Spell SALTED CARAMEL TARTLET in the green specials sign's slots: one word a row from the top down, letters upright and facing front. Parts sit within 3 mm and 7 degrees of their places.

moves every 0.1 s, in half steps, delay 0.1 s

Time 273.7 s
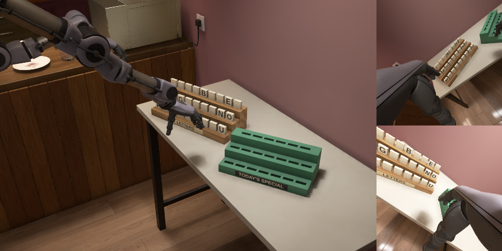C530 R485695576500600500587500549096t515488623i526605624m505606625r484606622l460602603e427592515 L412657641500600500413500451096t515512623i526395624m505394625r484394622l460398603e328620581

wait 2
Lr501511501l500502501
Lr504542494l505524507
Lr505562467l511553495
Lr503548448l512559467
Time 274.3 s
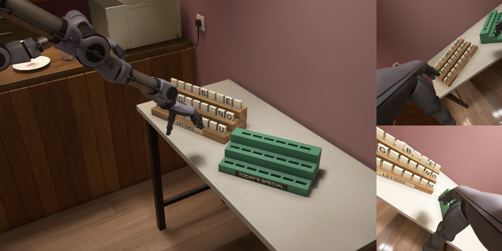C530 R485695576500600500587500549096t515488623i526605624m505606625r484606622l460602603e427592515 L412657641500600500413500451096t515512623i526395624m505394625r488440612l467428609e328620581

Lr501520459l507536454
Lr500503478l501508467
Lr500500492l499498486
Ll500499494
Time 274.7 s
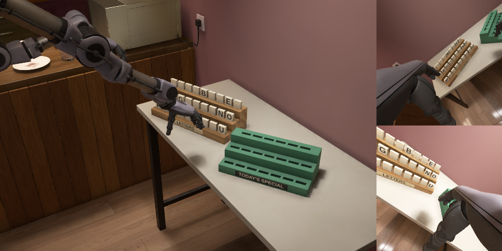C530 R485695576500600500587500549096t515488623i526605624m505606625r484606622l460602603e427592515 L412657641500600500413500451096t515512623i526395624m505394625r489460568l473462563e328620581

R517488501502502496500 L497492501500504500500t500496501i500503501m500504500
R542470503504502491500e506498496 L492482503500508500500t500493501i499507501m500507500
R574448501505504483500e489522480 L483464508501518498500t500491501i499510501m500510500
R592434489506508476500e485532470 L472448510502530496500t500490500i499510500m500510500
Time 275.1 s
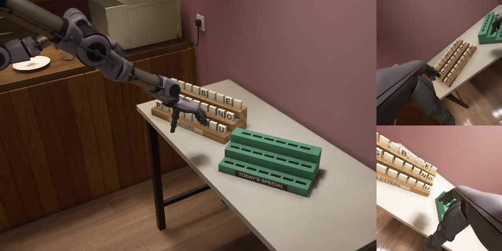C530 R493689576506600502588493547096t515488623i526605624m505606625r484606622l460602603e427593514 L411653642501600500410501457088t515505624i525403626m505401625r489460567l473462560e326620584

R600422471506512470500e480538461 L457434514503542497500t500490500i499509500m500511500
R600416449503514467500 L451428518503554497500t500490500i499509500m500511500
R577426426501514468500 L444432519506562496500t500490500i499510500m500511500
R553436412497514471500 L439442522506566496500t500489500i499510500m500510500
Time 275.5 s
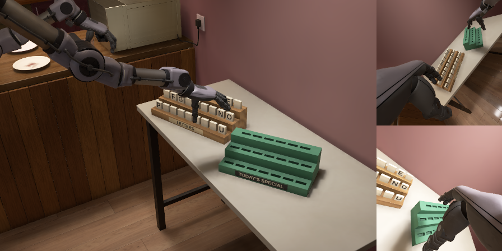C530 R513673567528596503588473539096t515488623i526605624m505606625r484606622l460602603e422601504 L401640646504600504400504491062t515492624i524415626m505415625r489460567l473462560e308615604

R526446398494514473500 L438458519505566498500t500489500i499510500m500510500
R504452395492514477500 L437474521505566498500t500490500i499510500m500511500
R478460393492512479500 L438490519505566498500t500490500i499510500m500511500
R459466391491512481500 L436498523508566497500t500491500i499511500m500511500
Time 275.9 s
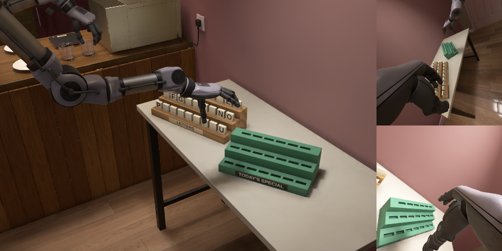C530 R515662545543590496586460532096t515488623i526605624m505606625r484606622l460602603e410612489 L389633650507600506408504538036t515479624i523428626m505429625r489460567l473462560e288592631

R442468392489510485500 L438500523508566497500t500490500i499507500m500505500
R426468394487510486500 L438500523509568499500t500497500i499506499m500505500
R411468399488508488500 L438500523511568500500t500496500
R402466404488508488500 L439500522511566500500t500499499i500503499m500502499r500500499
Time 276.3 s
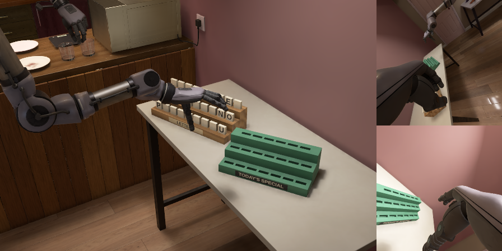C530 R502655524552584486583454530096t515488623i526605624m505606625r484606622l460602603e392618471 L376633654512599509435501576020t515472624i522437625m505437626r489460567l473462560e282573642

R394462411489506491500 L438500523511564500500t500494498i500504499m500503498r500500498l500500498
R389462420490506493500 L439500522513564501500t500498500i500500501m500501500r500500499l500500499
R399464435491504496500 L446502518512556503500t500499500i500499500m500501500
R414468448493502497500 L454502515510548502500t500495499i500501499m500502499r500500498l500500499
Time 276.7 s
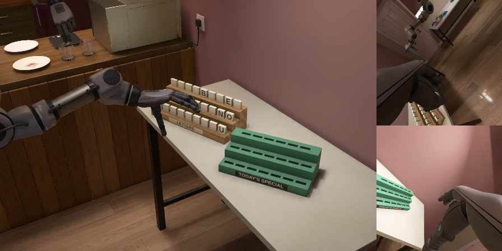C530 R480647508556580479582451530096t515488623i526605624m505606625r484606622l460602603e373617453 L364633658516598511473494596015t515468624i522438625m505439625r489460565l473462558e282565646

R437474464 L468500513508536501500t500502500i500499500m500499500r500500501l500500501
R460484476 L479500508506522502500t500502501m500498501
R479492489498502499500 L489500504504512502500
R491498496
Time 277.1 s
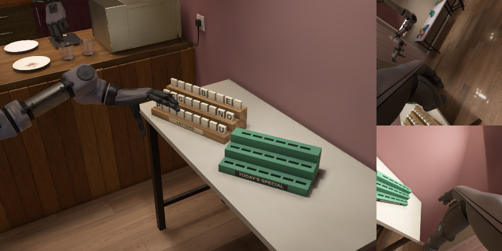C530 R471642502557579477581451531096t515488623i526605624m505606625r484606622l460602603e365614446 L360634660518598512492489599016t515469624i522438625m505438625r489460566l473462559e282564647

hold
hold
hold
B502501497
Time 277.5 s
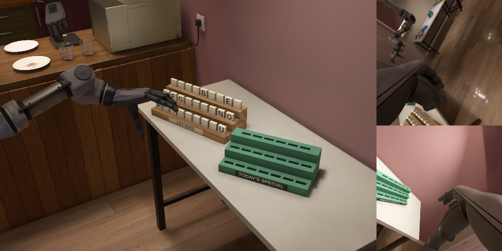C530 R470642502557579477581451531096t515488623i526605624m505606625r484606622l460602603e365614446 L359633660518598512492489599017t515469624i522437625m505437625r489460566l473462559e282564647

B507505489
B514510477
B522515464
B529519454
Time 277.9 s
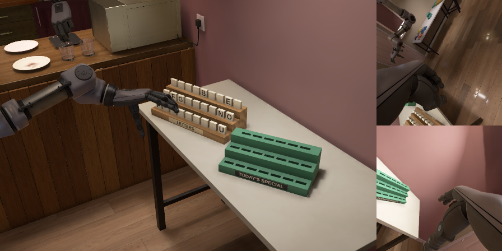C530 R472643500555579473583451526096t515488623i526605624m505606625r484606622l460602603e363614450 L370634664518598511498489599017t515469624i522437625m505437625r489460566l473462559e292564656

B535522444
B541526435
B545528428
B548530423
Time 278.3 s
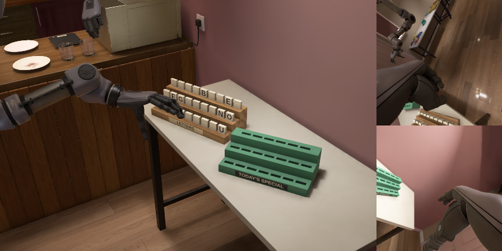C530 R475643493550579464586451511096t515488623i526605624m505606625r484606622l460602603e360614463 L405634673520598508516489598017t515469624i522437625m505437625r489460566l473462559e326564678

B551531419
B554532416
B553532416
B551530420
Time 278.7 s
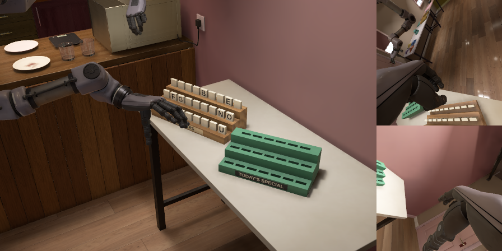C530 R478642483540579454586450490096t515488623i526605624m505606625r484606622l460602603e359614481 L452633675521598503538489592017t515469624i522437625m505437625r489460566l473462559e376564698

B549529423
B545528428
B541526434
B535522443
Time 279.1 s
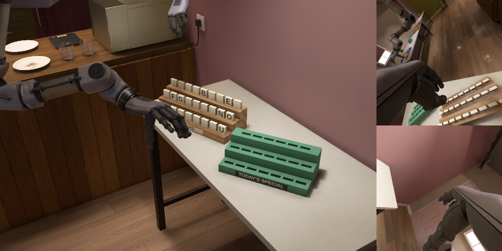C530 R478642474529579446582451472096t515488623i526605624m505606625r484606622l460602603e361614497 L492633667521598498557489582017t515469624i522437625m505437625r489460566l473462559e423564705

B529518454
B522514464
B515510476
B507506487
